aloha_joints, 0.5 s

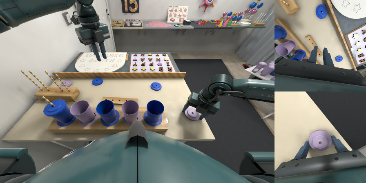R joints 106 71 -124 127 -98 71 -94, 343 -288 863, 1 1 -100, -49 -87 -1, 74. L joints 112 33 -96 81 108 -98 94, 515 169 1084, 0 -1 -100, 71 -70 1, 19. Torso joints 370. Base. Head 0 48. Camera 108 0 1296, 67 0 -74, 0 -100 0
[1.951, 0.572, -1.684, 1.412, 1.878, -1.702, 1.640, 0.18, 1.844, 1.232, -2.158, 2.224, -1.709, 1.245, -1.636, 0.67, 0.370, 0.000, 0.000, 0.000, 0.002, 0.839]

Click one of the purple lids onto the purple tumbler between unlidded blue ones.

[1.952, 0.572, -1.683, 1.413, 1.878, -1.702, 1.641, 0.18, 1.990, 1.115, -2.048, 2.323, -1.544, 1.367, -1.456, 0.63, 0.369, 0.000, 0.000, 0.000, 0.004, 0.838]
